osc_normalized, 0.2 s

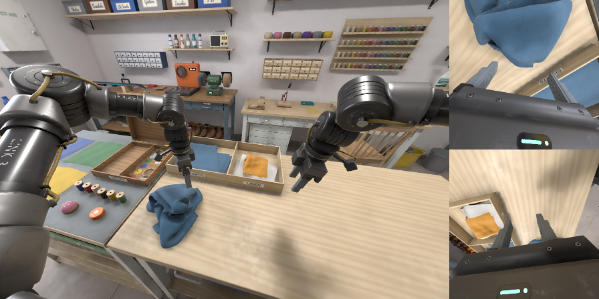R 526 -125 1083, 8 17 -98, -100 0 -8, 50. L 536 278 1009, 0 0 -100, 81 58 0, 104. Base. Camera 136 21 1450, 80 19 -57, 23 -97 0

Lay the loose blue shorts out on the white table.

[0.000, 0.000, 0.000, 0.000, 0.000, 0.000, 0.09, 0.059, 0.040, -0.118, -0.001, 0.002, 0.195, -1.00, 0.000, 0.000, 0.000]
